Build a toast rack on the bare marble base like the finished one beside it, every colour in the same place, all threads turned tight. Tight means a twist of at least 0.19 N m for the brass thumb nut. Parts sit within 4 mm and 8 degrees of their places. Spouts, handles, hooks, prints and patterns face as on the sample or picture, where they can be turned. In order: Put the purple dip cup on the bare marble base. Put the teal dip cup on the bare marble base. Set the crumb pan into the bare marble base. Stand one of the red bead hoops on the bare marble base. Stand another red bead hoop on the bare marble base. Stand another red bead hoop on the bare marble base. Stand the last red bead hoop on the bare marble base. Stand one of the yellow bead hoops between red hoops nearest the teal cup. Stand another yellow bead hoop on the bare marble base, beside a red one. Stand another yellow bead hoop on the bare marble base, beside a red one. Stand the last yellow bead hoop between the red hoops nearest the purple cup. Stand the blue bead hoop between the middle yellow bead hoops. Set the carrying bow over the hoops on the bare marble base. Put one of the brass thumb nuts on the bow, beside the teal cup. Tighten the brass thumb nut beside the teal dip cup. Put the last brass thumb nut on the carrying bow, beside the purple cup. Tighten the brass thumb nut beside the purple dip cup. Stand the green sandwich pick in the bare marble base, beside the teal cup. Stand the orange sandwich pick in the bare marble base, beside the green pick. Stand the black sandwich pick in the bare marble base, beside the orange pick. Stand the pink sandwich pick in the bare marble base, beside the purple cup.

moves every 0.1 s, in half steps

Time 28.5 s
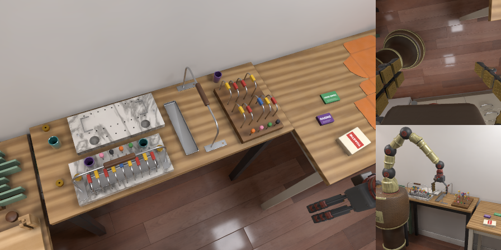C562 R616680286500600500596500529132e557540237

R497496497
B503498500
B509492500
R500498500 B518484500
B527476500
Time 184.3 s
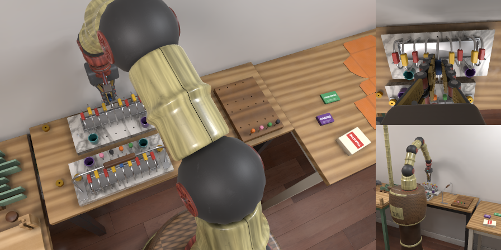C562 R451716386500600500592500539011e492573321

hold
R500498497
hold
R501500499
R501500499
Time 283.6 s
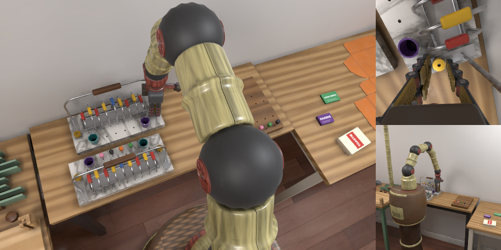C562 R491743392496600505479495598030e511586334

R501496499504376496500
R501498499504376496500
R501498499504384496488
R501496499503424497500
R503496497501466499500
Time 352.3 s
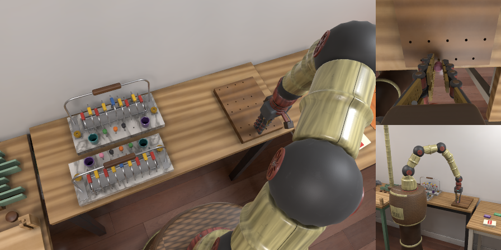C562 R598739375500600500592500540014e574581325

hold
hold
R499480496
R497464497
R497448497
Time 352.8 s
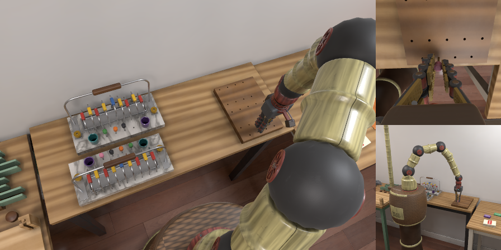C562 R598735374501600500592499540013e574578324

R495446497
R482452498
R462466499
R432476499
R407480498
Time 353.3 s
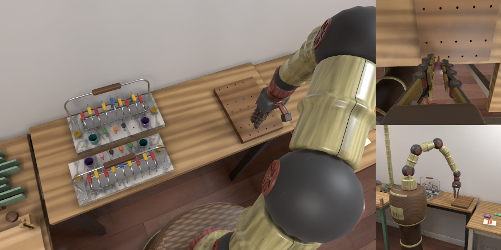C562 R588726374501600500592499540013e568570321

R391482498
R387484497
R386486495
R387488497
R385490498
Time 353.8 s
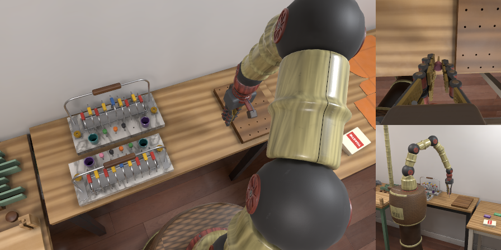C562 R559723374501600500592499540013e551565320

R385490498
R384490496
R384490496
R385490498
R385490498
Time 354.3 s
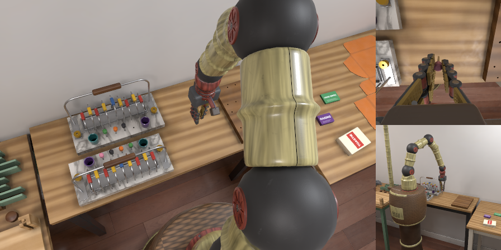C562 R529721374501600500592499540013e534563319

R385490498
R385490498
R385492498
R385492498
R385496498
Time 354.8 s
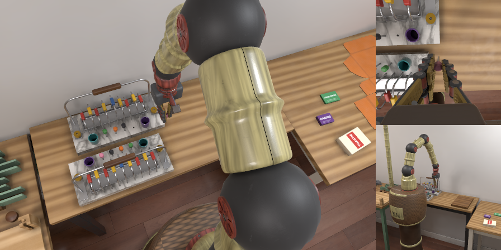C562 R499720373501600500592499540013e518564318

R387500499
R391510498
R397518499
R418528498
R443534500501502504500
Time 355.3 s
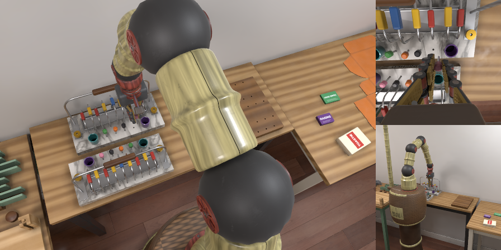C562 R474725373501600500592499540013e502569318

R473534500
R493526501
R503516500
R501510499
R501504499
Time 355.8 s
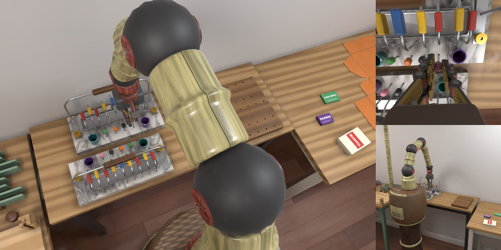C562 R471731373500600500592500539013e499575321

hold
hold
hold
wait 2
R506496497
R507496499
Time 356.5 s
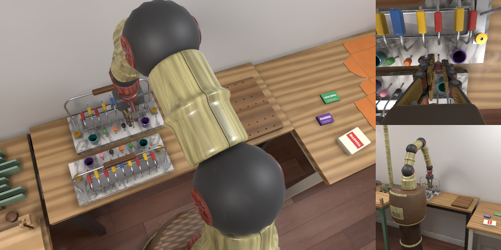C562 R472731373500600500592500539013e499575321

hold
hold
hold
R499498499
R497500500
R500502500
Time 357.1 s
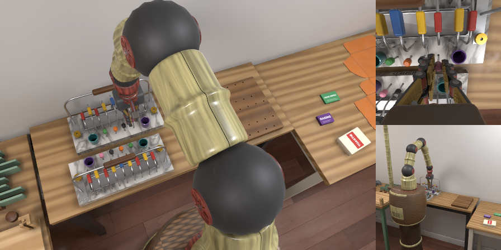C562 R471731373500600500592500539013e499575321

R503502500
R503500500
R501498499
hold
hold
hold
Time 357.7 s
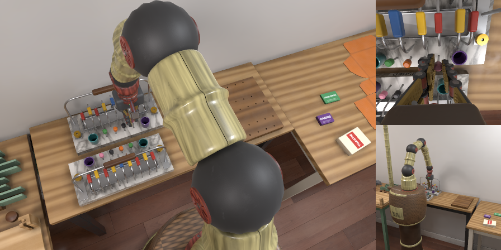C562 R471732373500600500592500539013e499576322

R503502497
R503506497
R503510497
R503508500
R504508499
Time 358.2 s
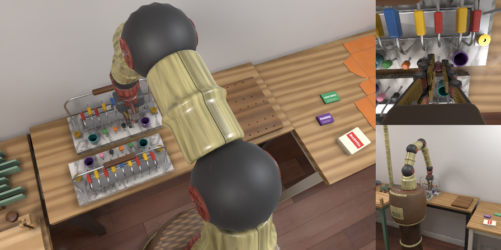C562 R471735373500600500592500539013e498577323

R504508499500500503500
R503510497
R503510497501498504500
R503508497
R504508499500500503511
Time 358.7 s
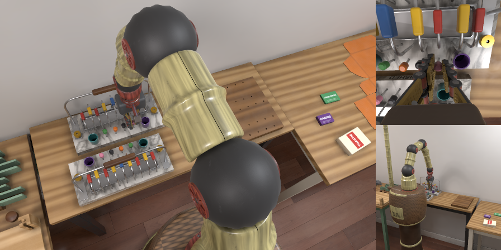C562 R472738373497600500592502540013e499579324

R504504499
hold
hold
hold
hold
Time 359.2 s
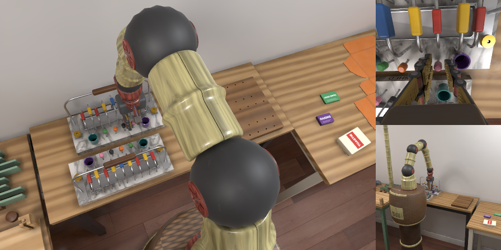C562 R472739373497600500592503540024e499580324

hold
hold
hold
R501480499
R501464499
R501450499
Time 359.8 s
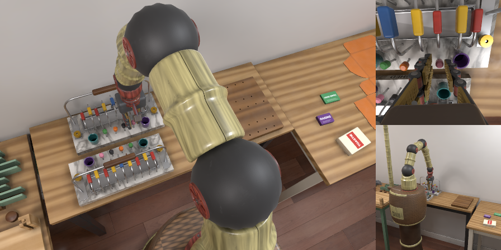C562 R472735373497600500592503540024e500578323

R504452496
R504456496
R509460492499500499540
R517448483499500499540
R526432472500500497540
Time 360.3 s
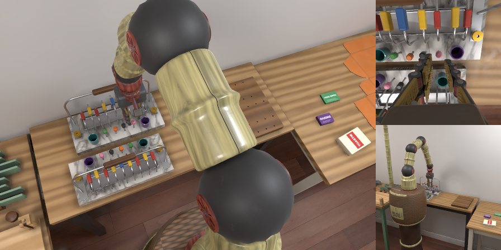C562 R473724371498600500592502540025e502569318

R532412461500500497540
R535404455500500497540
R533408459500500497540
R532422466497500497540
R524442476497500497540
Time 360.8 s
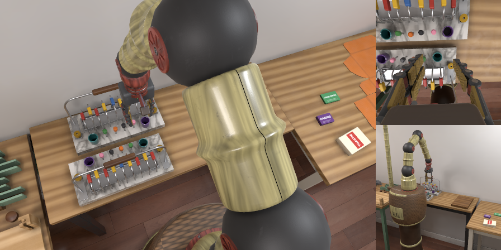C562 R481702361499600501592500540063e511552302

R515460484499500499537
R509476489
R506484492
hold
hold
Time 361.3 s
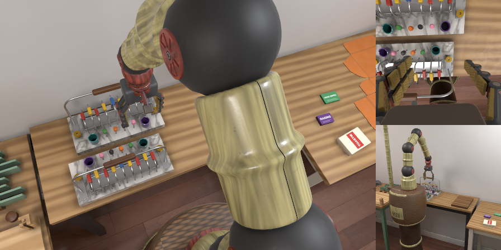C562 R483697359500600501592500540100e513548298

R504496499
hold
hold
hold
hold
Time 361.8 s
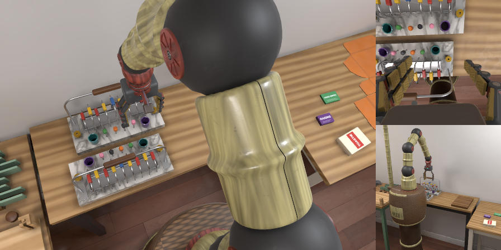C562 R483697359500600500592500540100e513548298

hold
hold
hold
hold
hold
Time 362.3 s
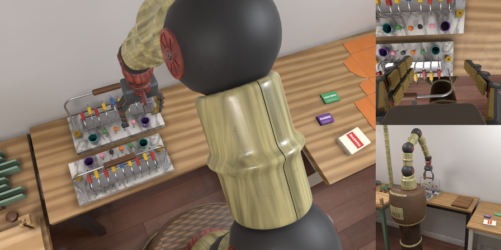C562 R483697359500600500592500540100e513548298

done
